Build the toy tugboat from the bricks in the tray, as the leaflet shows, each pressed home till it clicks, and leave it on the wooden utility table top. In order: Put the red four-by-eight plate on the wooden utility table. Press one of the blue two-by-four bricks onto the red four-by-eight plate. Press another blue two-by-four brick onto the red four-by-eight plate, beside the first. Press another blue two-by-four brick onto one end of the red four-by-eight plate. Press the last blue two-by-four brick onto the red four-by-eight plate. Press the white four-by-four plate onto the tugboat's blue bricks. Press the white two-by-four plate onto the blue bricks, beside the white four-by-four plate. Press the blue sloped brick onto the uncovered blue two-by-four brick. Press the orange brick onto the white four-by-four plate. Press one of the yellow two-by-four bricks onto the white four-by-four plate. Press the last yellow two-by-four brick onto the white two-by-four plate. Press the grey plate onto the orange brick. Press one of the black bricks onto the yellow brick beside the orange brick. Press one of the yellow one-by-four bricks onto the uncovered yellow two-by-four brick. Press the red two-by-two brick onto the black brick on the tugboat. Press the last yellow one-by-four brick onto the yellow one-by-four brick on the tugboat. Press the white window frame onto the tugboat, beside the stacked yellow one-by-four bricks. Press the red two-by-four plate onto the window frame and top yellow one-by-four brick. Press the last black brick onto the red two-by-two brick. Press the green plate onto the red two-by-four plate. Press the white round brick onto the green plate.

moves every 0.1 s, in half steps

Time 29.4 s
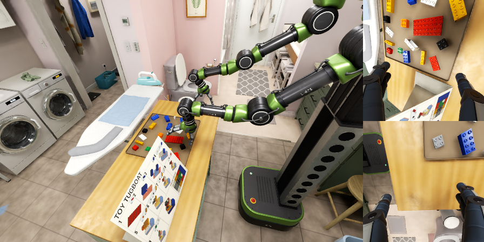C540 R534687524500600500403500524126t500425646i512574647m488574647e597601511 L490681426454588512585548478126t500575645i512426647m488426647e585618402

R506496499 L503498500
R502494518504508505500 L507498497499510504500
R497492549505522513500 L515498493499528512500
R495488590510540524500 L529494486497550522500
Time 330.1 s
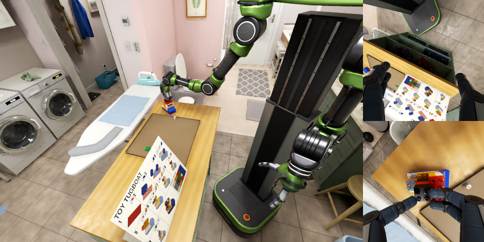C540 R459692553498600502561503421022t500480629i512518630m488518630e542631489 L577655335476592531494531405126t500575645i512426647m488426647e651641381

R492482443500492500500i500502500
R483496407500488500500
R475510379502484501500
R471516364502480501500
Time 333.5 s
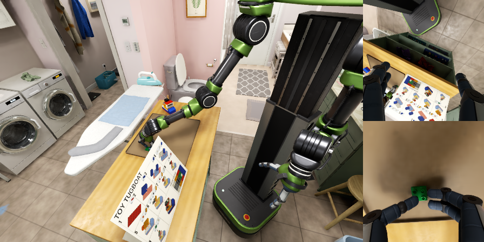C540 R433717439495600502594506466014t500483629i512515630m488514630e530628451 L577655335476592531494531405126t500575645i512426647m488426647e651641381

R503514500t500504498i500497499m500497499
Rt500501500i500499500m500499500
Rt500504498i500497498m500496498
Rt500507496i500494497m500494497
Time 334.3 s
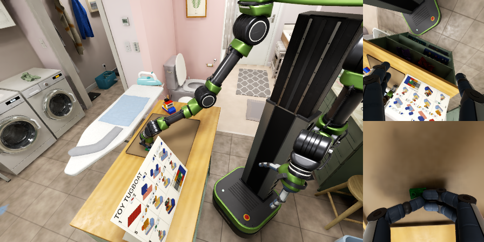C540 R433719439495600502594506466000t500492625i512508628m488507628e529627451 L577655335476592531494531405126t500575645i512426647m488426647e651641381

Rt500500504i500498503
Rt500503501i500501501m500496501
Rt500504500m500496500
Rt500503497i500498498m500498498
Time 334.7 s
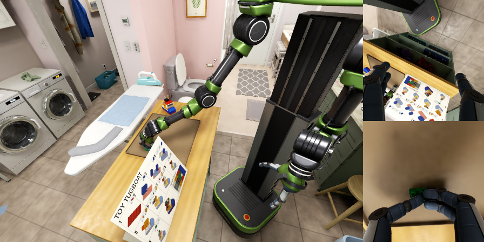C540 R433719439495600502594506466000t500491630i512509631m488508631e529627451 L577655335476592531494531405126t500575645i512426647m488426647e651641381

Rt500506495i500494497m500495496
R502492501t500509492i500491496m500492494
R502478501t500509494
R502466501t500506496i500495498m500494497
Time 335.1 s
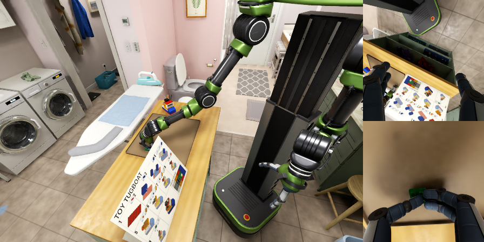C540 R433718439495600502594506466000t500491629i512507630m488508630e529627451 L577655335476592531494531405126t500575645i512426647m488426647e651641381

R502460501
R503466500t500507496
hold
R503490500
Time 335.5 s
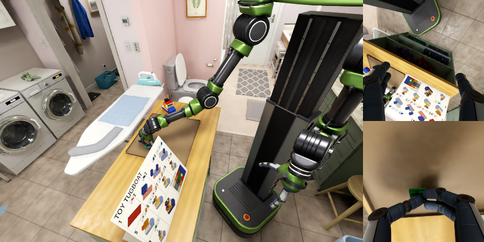C540 R433713439495600502594506466000t500491629i512507630m488508631e532629452 L578655335476592531494531405126t500575645i512426647m488426647e651641381

hold
hold
hold
R510484524500506500500
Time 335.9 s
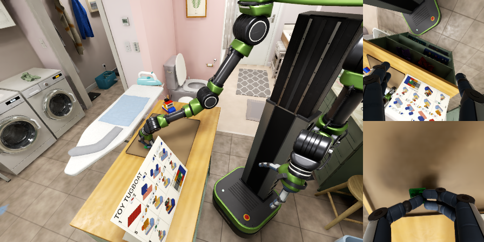C540 R433712439495600502594506466000t500491629i512507630m488508631e532629452 L577655335476592531494531405126t500575645i512426647m488426647e651641381

R519470553500510500500
R531462591500516503500
R539462621500520503500
R546466639500522503500
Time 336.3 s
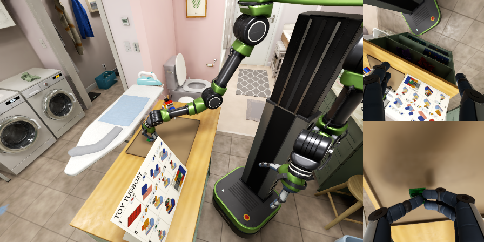C540 R438707453494600502590507457000t500491629i512507630m488508631e539633457 L577655335476592531494531405126t500575645i512426647m488426647e651641382

R548468647502524501500t500508495m500494496
R548470647503524502500t500509494i500495498m500493496
R548470647503524502500t500510493i500494497m500492495
R548470647503524502500
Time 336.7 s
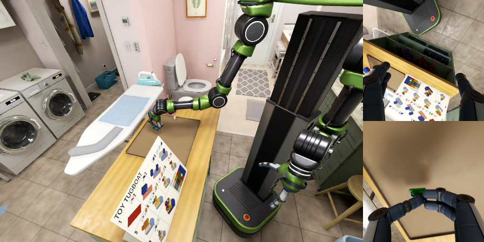C540 R445702477493600504584508446000t500491629i512507630m488508631e549637464 L577655335476592531494531405126t500575645i512426647m488426647e651641381

R548468647503524502500
R548470647503524502500t500509494m500493496
R548470647502524501500t500508495i500495498m500494496
R548470647502524501500i500496498
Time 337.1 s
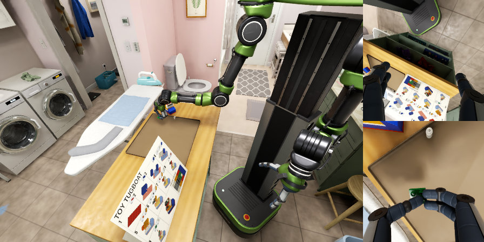C540 R452698501493600506576509435000t500491629i512507630m488508631e554639468 L577655335476592531494531405126t500575645i512426647m488426647e651641381

R548468647503524502500t500507495
R549468648503524502500
R549468645503524502500t500508495i500495498
R547470641503522502500t500507496i500496499m500495497
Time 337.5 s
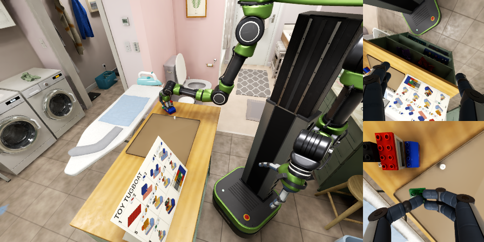C540 R460693525492599508566511426000t500491629i512507630m488508630e555639473 L577655335476592531494531405126t500575645i512426647m488426647e651641381

R544474635504522501500t500508495i500496498m500494496
R538482613504518501500t500507495m500495497
R531494588503514500500m500494497
R519508556502508501500m500495497
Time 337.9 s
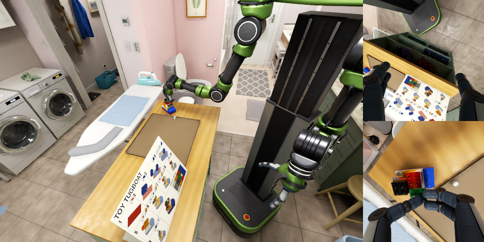C540 R465691543493599510559512420000t500491629i512507630m488507630e554638478 L577655335476592531494531405126t500575645i512426647m488426647e651641381

R509518529
R503522510
R500516503
R502508501
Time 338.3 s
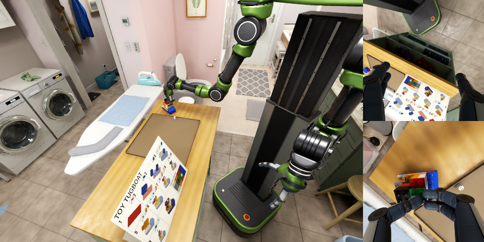C540 R465694545492599510558512419000t500491629i512507630m488508630e553637480 L577655335476592531494531405126t500575645i512426647m488426647e651641381

hold
hold
hold
hold
hold
R504496498
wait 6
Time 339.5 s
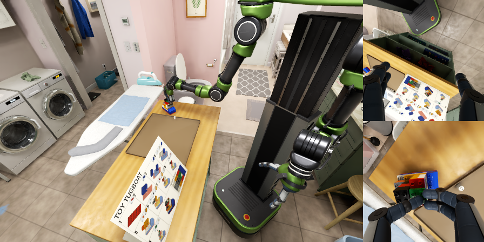C540 R466694545492599510558513419000t500491629i512507630m488508630e553637480 L577655335476592531494531405126t500575645i512426647m488426647e651641381

R502500501503500495500
R499502502509500491500
R499504502509500491500
R500506500505500493500
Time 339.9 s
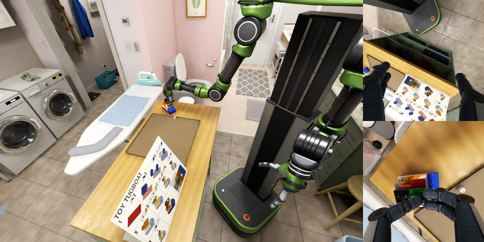C540 R465695546496599514558513420000t500491629i512507630m488508630e552637480 L577655335476592531494531405126t500575645i512426647m488426647e651641381

R503510500499500494500
R503512500492500494500
R503516500482500487500m500494497
R503520502471502479500t500508495i500494497m500493496
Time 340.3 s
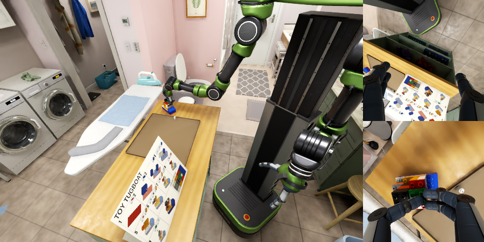C540 R465696546501600509559507419000t500491628i512508630m488508630e550636481 L578655335476592531494531405126t500575645i512426647m488426647e651641381

R502520501466502476500t500509495m500492496
R503522500469502478500t500509495i500493496
R504520498479502485500
Ri500492496
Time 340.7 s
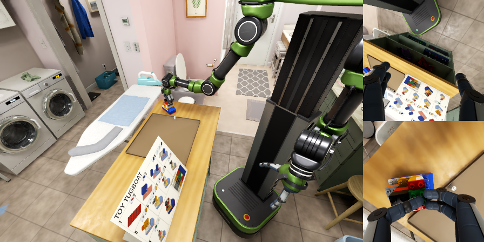C540 R465696546511599494557489419000t500492627i512508630m488509630e541631488 L578655335475592532494531405126t500575645i512426647m488426647e651641381

R505520496493500495500
hold
hold
hold
R505510496511500505500t500504498i500496498m500495498
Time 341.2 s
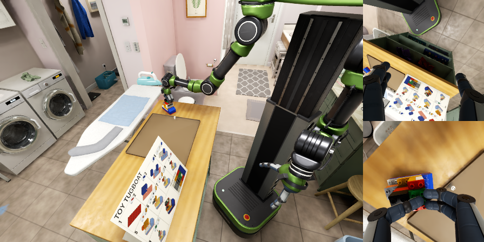C540 R465696546511599493557488419000t500492627i512508630m488509630e541631489 L578655335475592531494531405126t500575645i512426647m488426647e651641381

R505502496522498513500t500499500i500499500m500499500
R506498495528498520500t500498500i500501500m500501500
R505492496526498519500t500497500i500503500m500503500
R505482496518498513500i500504500m500504501
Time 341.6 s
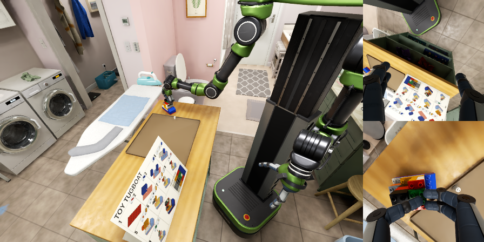C540 R465696545503600505558503419002t500490627i512509630m488509630e547635483 L577655335476592531494531405126t500575645i512426647m488426647e651641381

R504468498
R504454498t500499501i500503500m500503500
R503446500t500498501
R503458500t500498502m500501500
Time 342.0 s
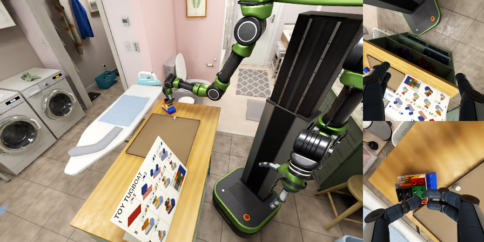C540 R465690545500600510559508419008t500488628i512512630m488513630e550636481 L577655335476592531494531405126t500575645i512426647m488426647e651641381

hold
R503490500t500499501
hold
hold
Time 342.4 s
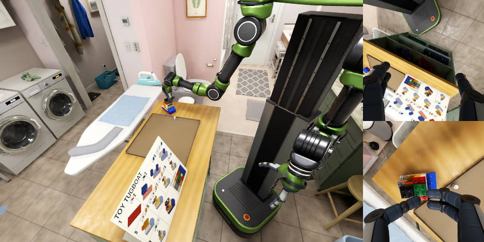C540 R465687545500600510559508419010t500486629i512513630m488513631e550636481 L577655335476592531494531405126t500575645i512426647m488426647e651641381

hold
Rt500497503i500502503m500502503
Rt500484513i500515512m500515512
Rt500462519i500537518m500537518
Rt500448514i500550514m500550514
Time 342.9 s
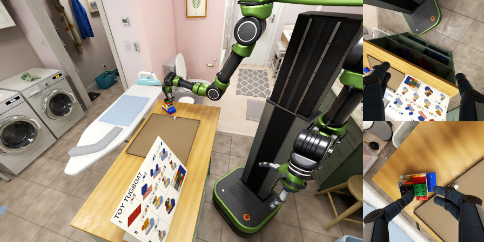C540 R465687545500600510559508419055t500463645i512535646m488535646e550636481 L577655335476592531494531405126t500575645i512426647m488426647e651641381

Rt500455505i500546505m500546505
hold
Rt500487497i500514497m500514497
hold
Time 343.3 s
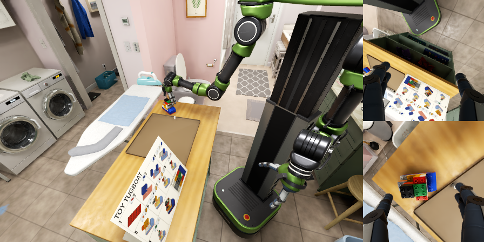C540 R465687545500600510559508419126t500426646i512572647m488573647e550636481 L577655335476592531494531405126t500575645i512426647m488426647e651641381

Rm500502499
R506498487499510502500t500507500i500492500m500492500
R516498467497524500500t500512500i500488500m500488500
R528498436493544500500i500488500m500489500
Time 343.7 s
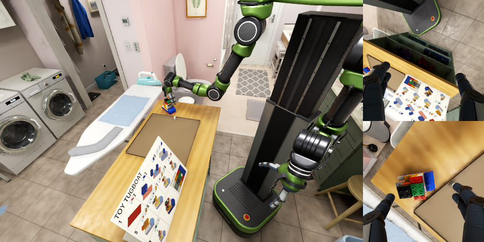C540 R466687543501600509553507415113t500434646i512564647m488564647e550636481 L577655335476592531494531405126t500575645i512426647m488426647e651641381

R539498410490562500500t500510499i500489499m500490499
R546510398489574502500t500510499i500489499m500490499
R546530398489580502500t500511500i500489500m500489500
R542560414489582502500t500511500i500487500m500488500
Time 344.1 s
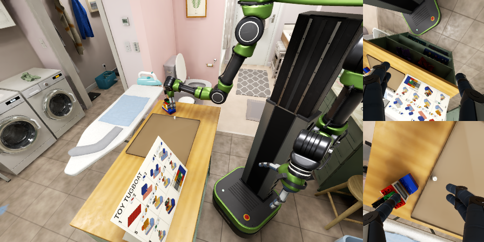C540 R473690527502600502516502401089t500446646i512551646m488552647e554638475 L577655335476592531494531405126t500575645i512426647m488426647e651641381

R530584440488580504500t500512500i500487500m500488500
R520592465490572503500t500511500i500488500m500488500
R509582484492558504500t500511500i500488500m500488500
R505564493495540504500t500512500i500488500m500488500
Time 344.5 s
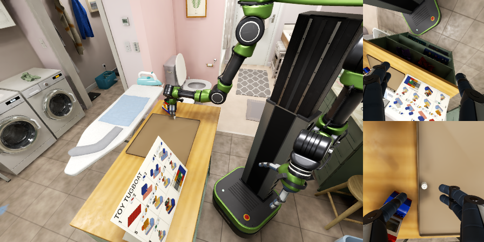C540 R476704520500600496477496403062t500459646i512537646m488538647e553638474 L577655335476592531494531405126t500575645i512426647m488426647e651641381

R504544498496522502500t500512500i500488500m500488500
R503528500t500512500i500495500m500489500
R503518500t500505500i500495500m500495500
R503510500i500499500m500499500
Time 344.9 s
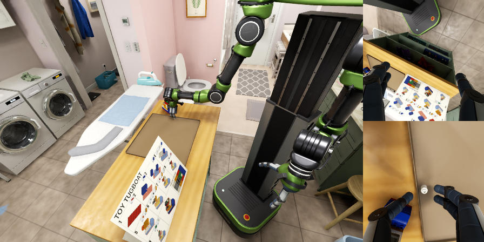C540 R476709520499600495471495405041t500470646i512529646m488528647e551637475 L577655335476592531494531405126t500575645i512426647m488426647e651641381

R503506500t500505498i500495499m500496499
Rt500503500i500498500m500498500
Rt500506498i500496499m500496499
Rt500510498i500493499m500492499
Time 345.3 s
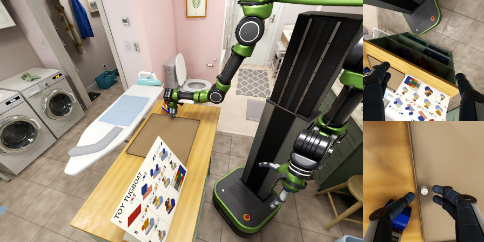C540 R476710520499600495471495405033t500475645i512525646m488525646e550637475 L577655335476592531494531405126t500575645i512426647m488426647e651641381

Rt500499500i500500501m500501500
Ri500502501m500502501
Rt500494502m500504501
hold
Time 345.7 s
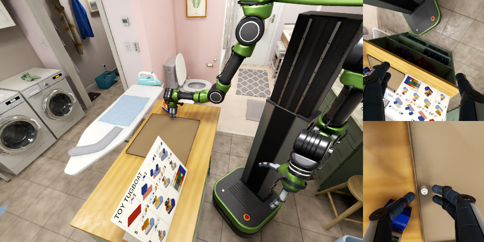C540 R476710520499600495471495404036t500473646i512526647m488525647e550637475 L577655335476592531494531405126t500575645i512426647m488426647e651641381

hold
R503506500t500505500i500495500m500495500
R501514498
R501520498t500505500i500495500m500495500
R500522500t500505500i500495500m500495500
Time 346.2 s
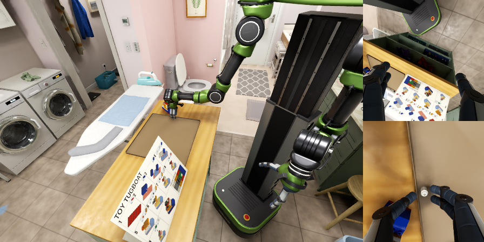C540 R476713520499600495471495404026t500478645i512521647m488521647e550637475 L577655335476592531494531405126t500575645i512426647m488426647e651641381

R502520501t500505500i500495500m500495500
R502514501t500505500i500495500m500495500
Rt500505500i500495500m500495500
Rt500505500i500495500m500495500
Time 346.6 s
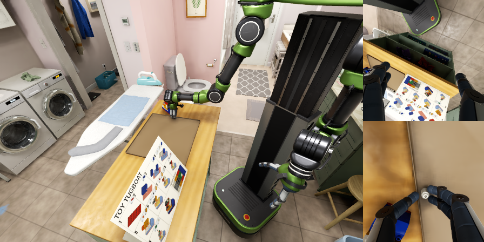C540 R476715521499600495471495404015t500483646i512515647m488515647e549637476 L577655335476592531494531405126t500575645i512426647m488426647e651641381

Rt500505500i500495500m500495500
Rt500505500i500495500m500495500
Rt500506500i500495500m500495500
R502502497t500506500i500495500m500494500
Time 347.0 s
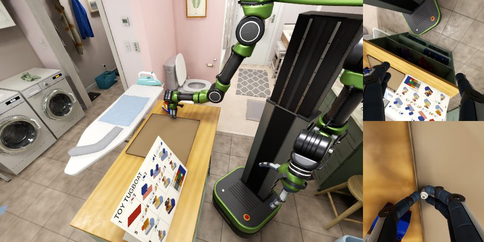C540 R476714521499600496471495404008t500486646i512511647m488511647e549637476 L577655335476592531494531405126t500575645i512426647m488426647e651641381

R503490495t500504498i500498499m500498499
R503478495t500509496i500494497m500494497
R502468497t500515493i500490495m500490495
R503462500t500515493i500488495m500488495
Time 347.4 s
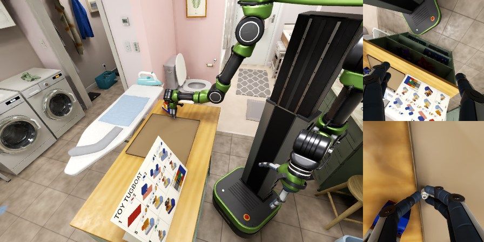C540 R476711520499600495471495404005t500488645i512510647m488510647e550637475 L577655335476592531494531405126t500575645i512426647m488426647e651641381

R503470500i500488495m500488495
Ri500487495
hold
hold
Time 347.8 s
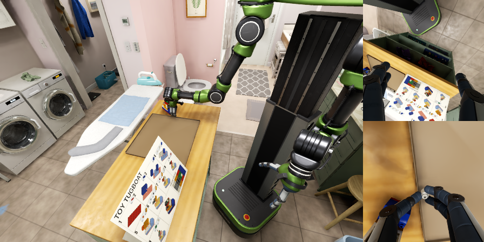C540 R476709520499600495471495404004t500489645i512510647m488509647e551637475 L577655335476592531494531405126t500575645i512426647m488426647e651641381

hold
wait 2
R503498502
hold
R502500501
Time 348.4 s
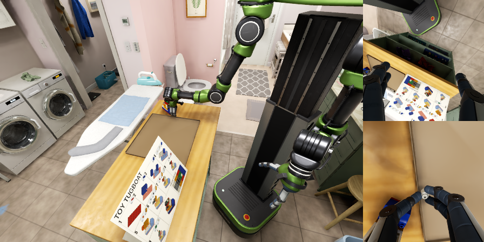C540 R476709520499600495471495404004t500489645i512510647m488509647e551637475 L577655335476592531494531405126t500575645i512426647m488426647e651641381

hold
hold
hold
hold
R496474517500516500500
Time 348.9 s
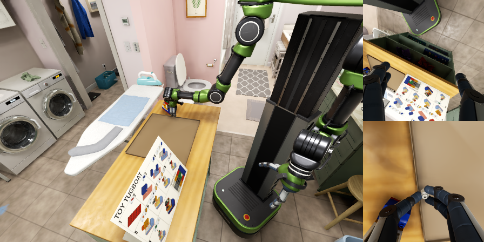C540 R476709520499600495471495404004t500489645i512510647m488509647e550637475 L577655335476592531494531405126t500575645i512426647m488426647e651641381

R487448535501530498500
R474414560502550497500
R465396576503562495500
R459392591503568495500
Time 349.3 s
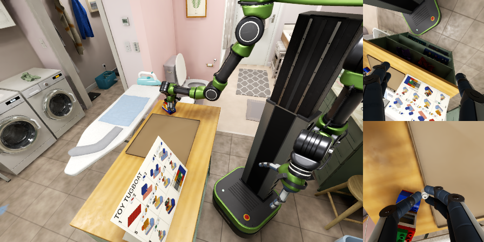C540 R472698528499600496450496413004t500489645i512510647m488509647e543634480 L577655335476592531494531405126t500575645i512426647m488426647e651641381

R456404596501568496500t500512495i500487494m500487494
R461436590501558496500
R468466576501546496500
R482496549
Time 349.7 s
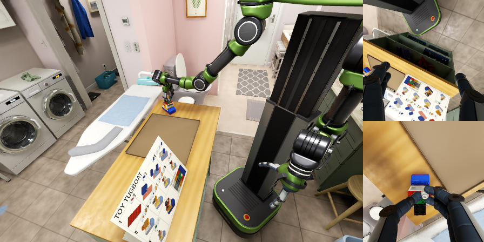C540 R465687543501600497424498435004t500489645i512510646m488509646e527622492 L577655335476592531494531405126t500575645i512426647m488426647e651641381

R493510524501514498500
R500516507
R503512500
hold
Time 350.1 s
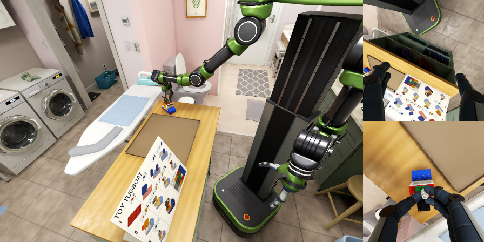C540 R464689546501600497420499440004t500489645i512510646m488509646e523618495 L577655335476592531494531405126t500575645i512426647m488426647e651641381

hold
hold
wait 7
R504496498
hold
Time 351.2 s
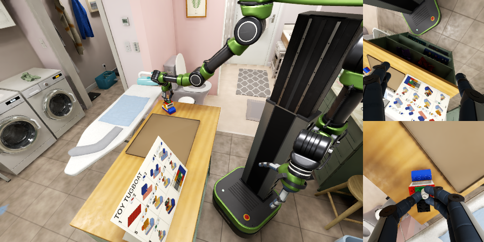C540 R464689546501600497420499440004t500489645i512510646m488509646e524618495 L577655335476592531494531405126t500575645i512426647m488426647e651641381

hold
hold
R503498500
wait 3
R501498498
R500500497501500498500
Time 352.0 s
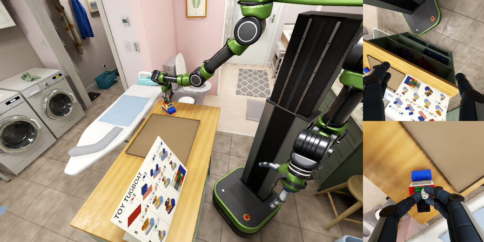C540 R464689546501600497420499440004t500489645i512510646m488509646e524618495 L577655335476592531494531405126t500575645i512426647m488426647e651641381

R500502497
R501504498
R503508500
R503510500
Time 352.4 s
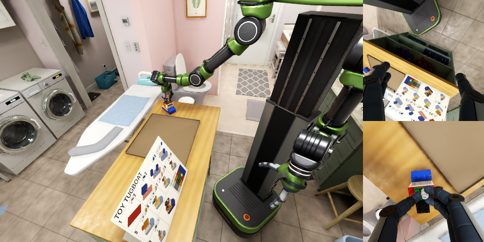C540 R464690545502600498420500440004t500489645i512510646m488509646e523617495 L577655335476592531494531405126t500575645i512426647m488426647e651641381

R503514500
R503514500
hold
R503512500
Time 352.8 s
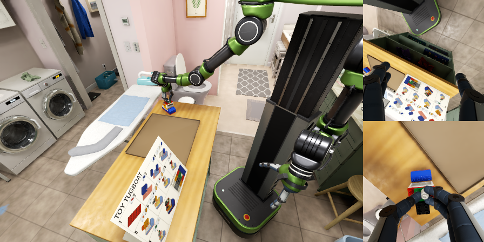C540 R464691545502600498420500440003t500489645i512509646m488509646e522617495 L578655335476592531494531405126t500575645i512426647m488426647e651641381

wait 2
R503508500500500500500t500506498i500493497m500494498
R503504500t500501500i500500501m500500501
R504500501t500499500i500502500m500502500
R504498501t500497500i500503500m500503500
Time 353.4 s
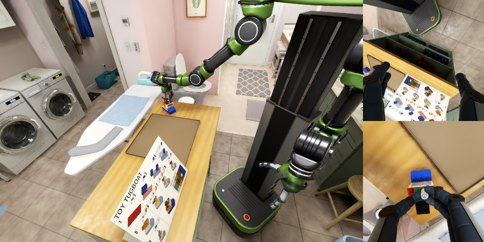C540 R464690545502600498420500440006t500487645i512511647m488510647e523617495 L578655335476592531494531405126t500575645i512426647m488426647e651641381

R504498501t500497500i500503500m500503500
Ri500502500m500502500
Rt500499500i500502500m500502500
Ri500502500
Rt500501500m500502500
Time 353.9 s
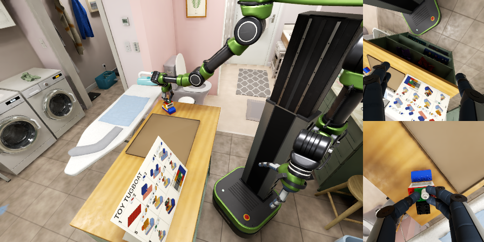C540 R464690546502600498420500440011t500485645i512513646m488512646e523618495 L577655335476592531494531405126t500575645i512426647m488426647e651641381

hold
Ri500505499
hold
hold
